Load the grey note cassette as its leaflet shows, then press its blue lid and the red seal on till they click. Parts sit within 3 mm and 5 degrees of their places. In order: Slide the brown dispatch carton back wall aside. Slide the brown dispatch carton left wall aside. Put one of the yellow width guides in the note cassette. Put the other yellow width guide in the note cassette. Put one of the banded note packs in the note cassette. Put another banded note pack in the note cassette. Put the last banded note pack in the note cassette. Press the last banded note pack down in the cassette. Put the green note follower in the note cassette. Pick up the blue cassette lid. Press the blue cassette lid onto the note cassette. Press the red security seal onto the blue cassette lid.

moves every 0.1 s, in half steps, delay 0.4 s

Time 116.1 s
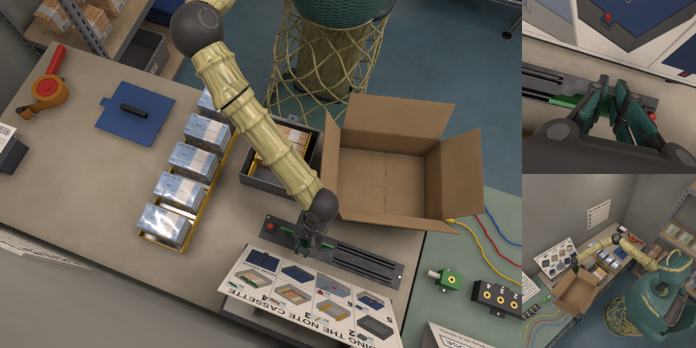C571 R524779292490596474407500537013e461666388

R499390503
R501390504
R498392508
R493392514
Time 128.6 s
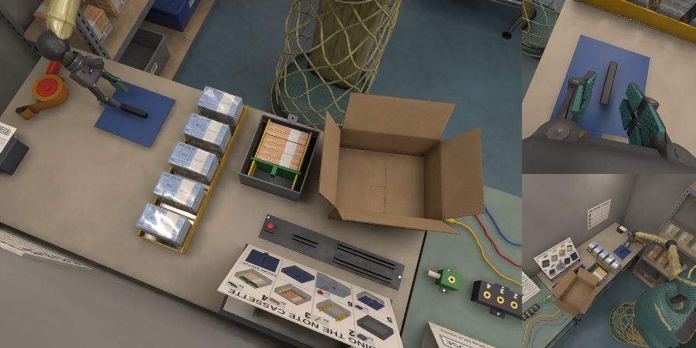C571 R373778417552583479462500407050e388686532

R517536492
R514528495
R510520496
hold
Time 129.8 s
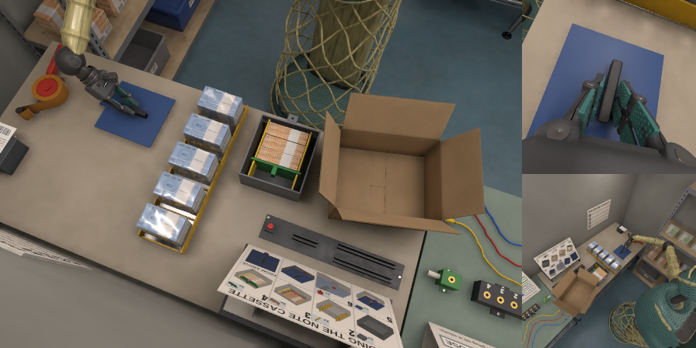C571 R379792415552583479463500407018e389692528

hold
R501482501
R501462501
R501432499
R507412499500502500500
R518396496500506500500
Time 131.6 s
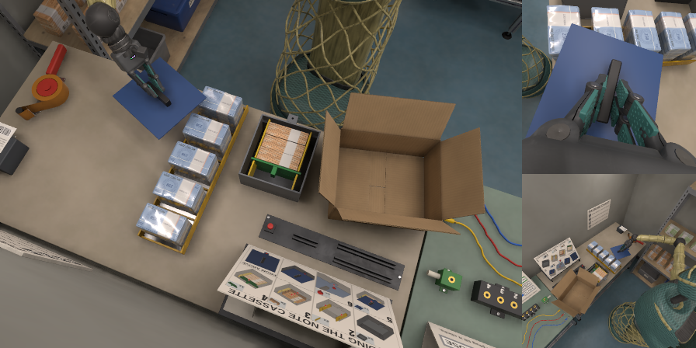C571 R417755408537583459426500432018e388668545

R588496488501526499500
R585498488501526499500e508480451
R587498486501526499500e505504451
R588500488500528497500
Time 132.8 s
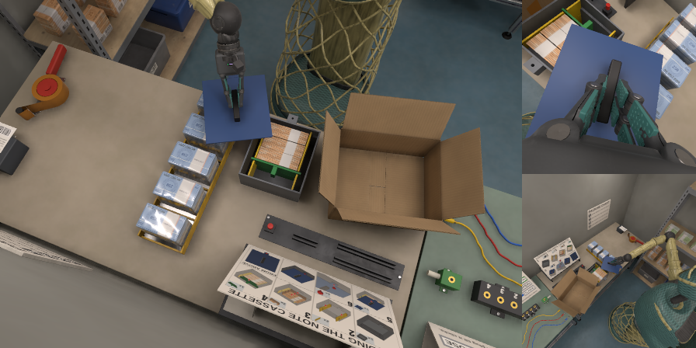C571 R476755398503583444400499493018e394659511

R589508486500528500500
R570520489500522500500
R541526494500514500500
R517526500
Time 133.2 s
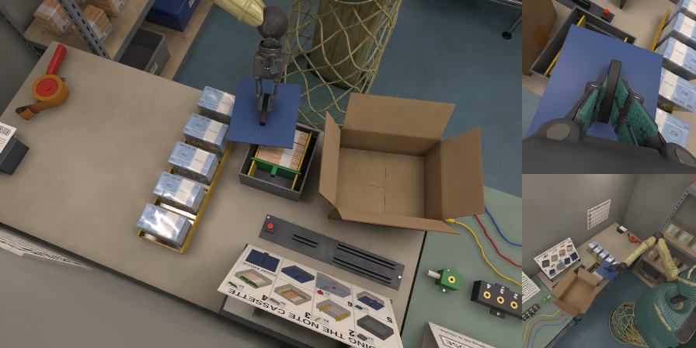C571 R499754395489583445402500519018e405665484

R504518502
hold
hold
R501498501
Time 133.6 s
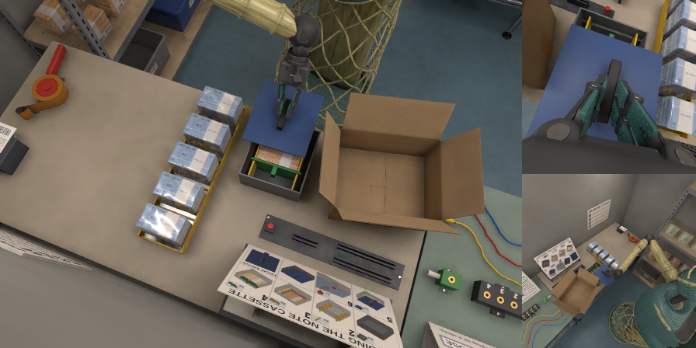C571 R512759393481583448406500534018e417670465

hold
hold
R500498503
hold
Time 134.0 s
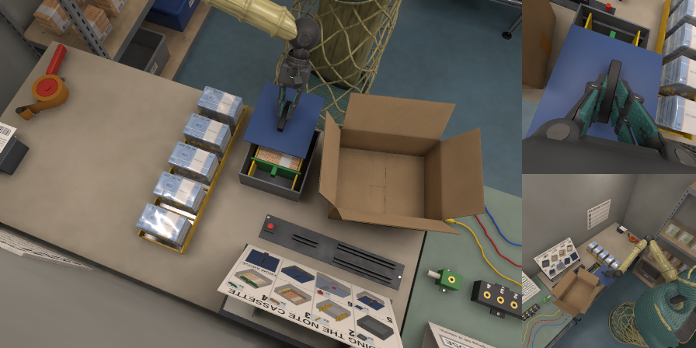C571 R512761393481583448406500533018e418671464

hold
R499500484
R496502467
R494504450
R491502439
R492502433497500500500
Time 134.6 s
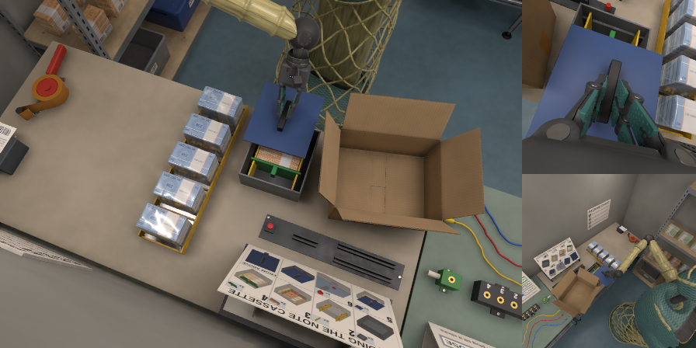C571 R512761393481583448406500533018e418671465

R490504435e513510485
R491510442e513516485
R493514449
R496518467
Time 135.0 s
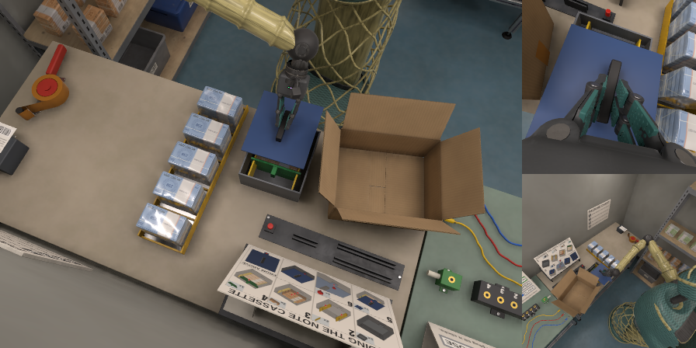C571 R511762383481583448406499533018e420672462

R499518487
R501518499
R500514500
R500508500
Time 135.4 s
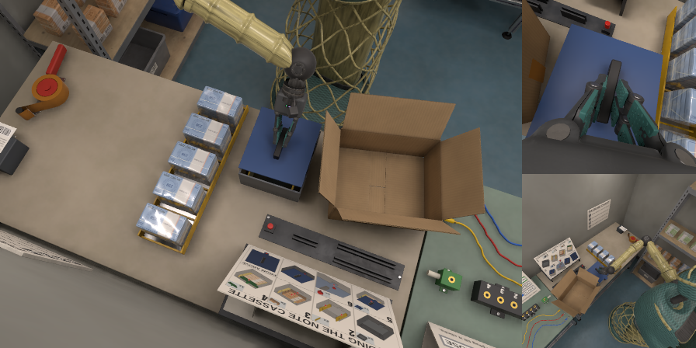C571 R509765370481583447406500533018e423674458

hold
hold
R500506500
R501512501
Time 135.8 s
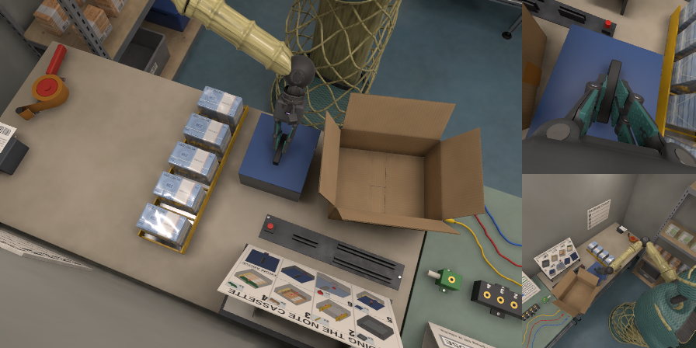C571 R509768368481583447406500533018e424677457

R501518501
R500522500
R500524500
hold
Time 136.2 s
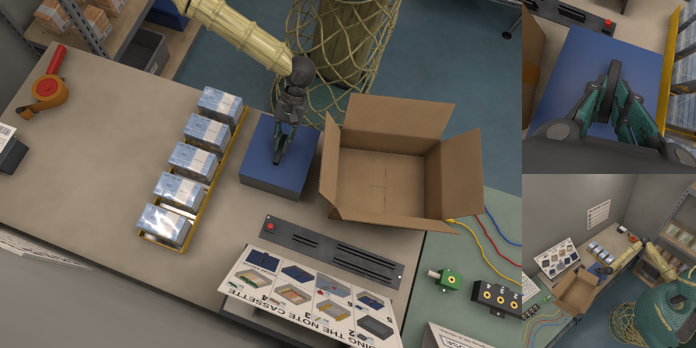C571 R509769368481583447406499533018e425677457

hold
R500516500
R500510500
R500504500
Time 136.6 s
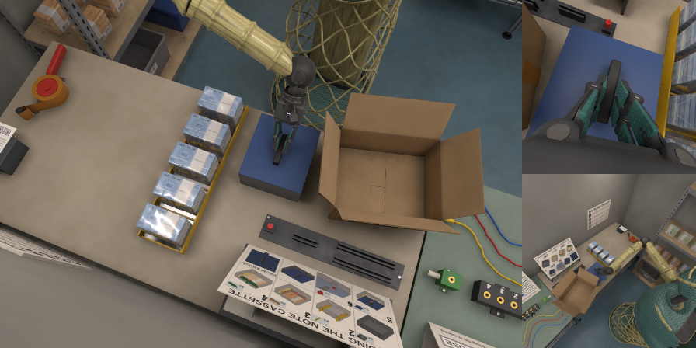C571 R509769368481582447406499533018e425677457

R500498500
R500494500
R500492500
hold
hold
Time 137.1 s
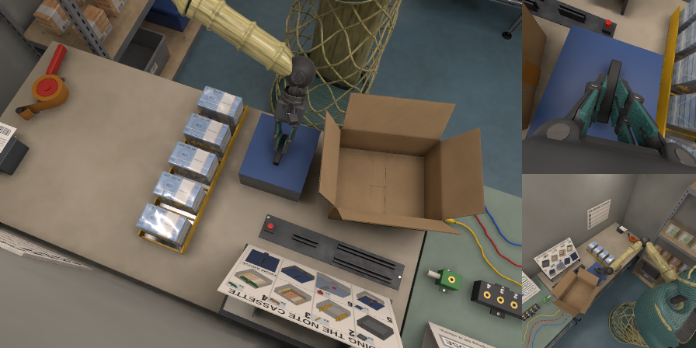C571 R509769368481582447406499533018e424677457

R500494500
R500500500501500499522
hold
hold
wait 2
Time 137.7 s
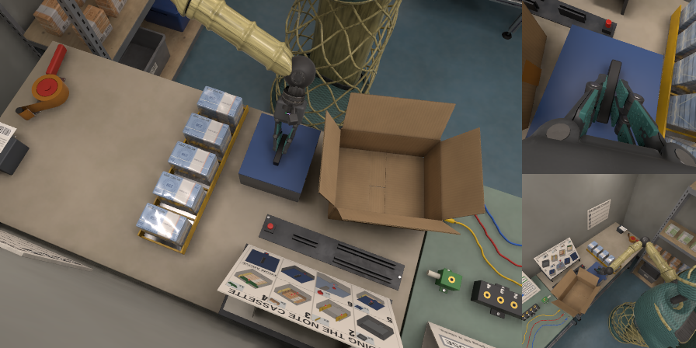C571 R509769368481582447406500533018e424677457

hold
R501484501
R501466499
R500444494499498501500
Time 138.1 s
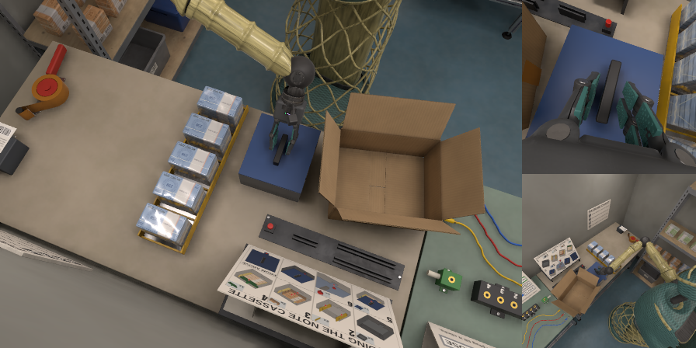C571 R509769368481583447406500533040e424677457

R499432490497494500500
R495434472496484498500
R491454453493474498506
R486482442490470498500
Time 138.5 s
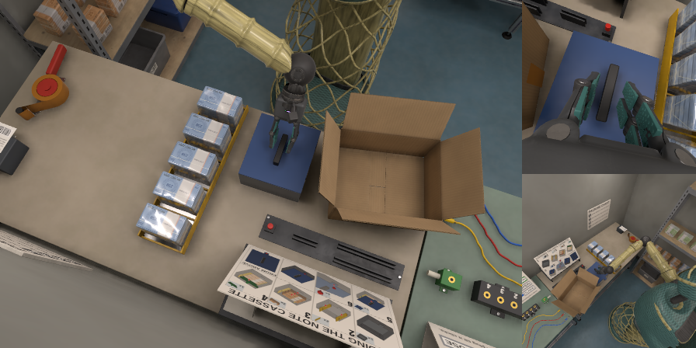C571 R509764368482583447406500533040e424675458

R486506439489468497500
R487518437489466497500e484530512
R487520437487464498500
R486520439487464498500
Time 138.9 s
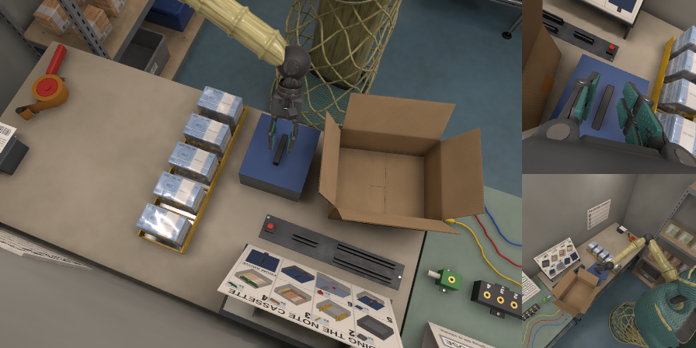C571 R507752360490580441402502519044e422667461

R487524440489466497500
R486520439489466497500
R486522439489466497500
R487520440489466497500
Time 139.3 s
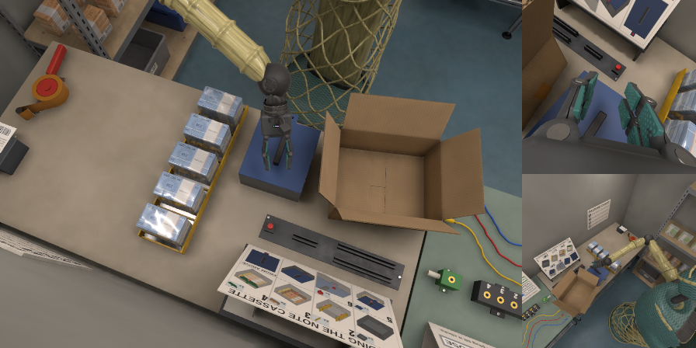C571 R505755347506576435400503494046e419670463

R489520442490466498500e535476467
R490514452490474498500e530478474
R491510462492482500500e517504483
R491508467493484498500e499546496
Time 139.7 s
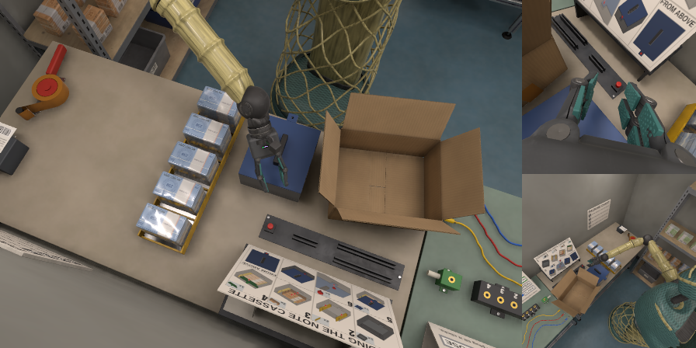C571 R502760334525570433405504469046e421671461

R492510469493484498500
R489522466494482500500
R491534462492478500500
R491544464492480500500
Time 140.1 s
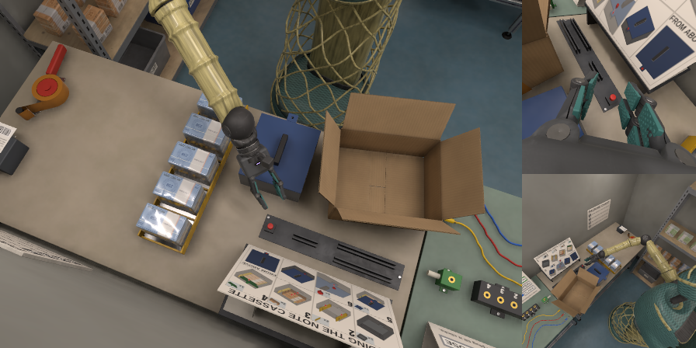C571 R500763324537566435412502452046e427668455

R492554474493486498500
R496552484496492498500
R500544494
R501524499
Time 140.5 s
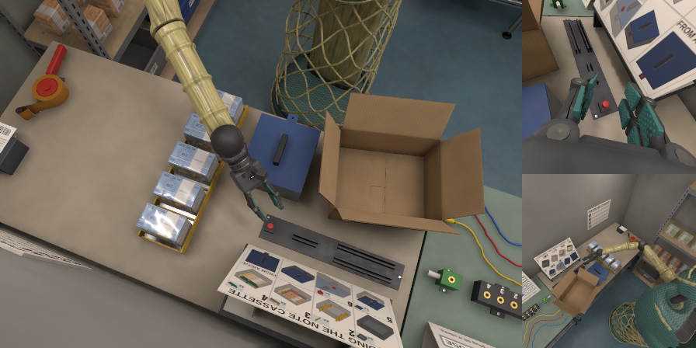C571 R498769316548563439421501439046e425692457

R503510500
hold
hold
hold
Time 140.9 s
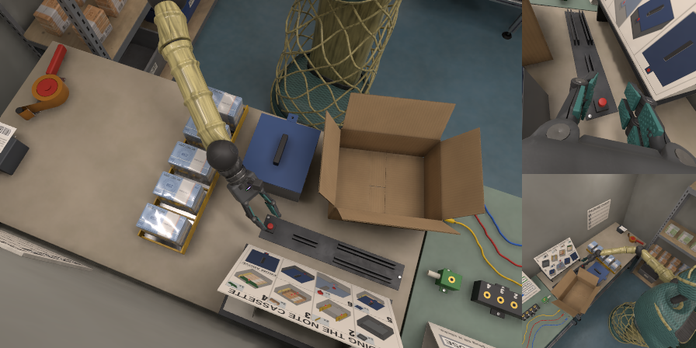C571 R497778314551562440424500435046e429709457

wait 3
R501498499
hold
hold
R500500500
R501506499
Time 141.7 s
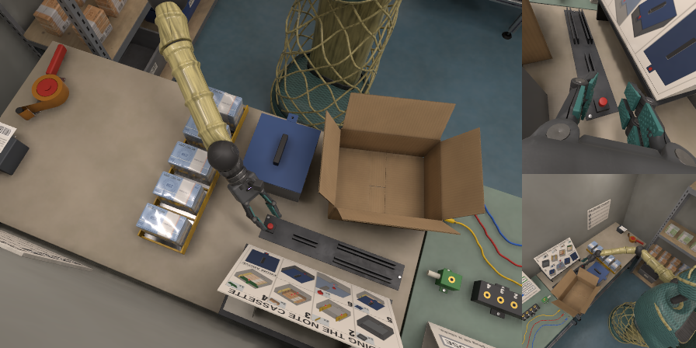C571 R497779314551561440424500435046e429710457

R504518496500498500500
R507530493500496500500
R509538489
R512540489
R510530490499500501500
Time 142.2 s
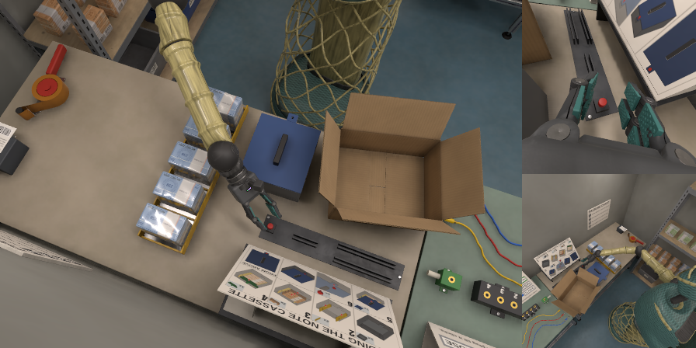C571 R497779313551561440424500435046e429710457

R506520494
R501508499
R500502500500500500500
hold
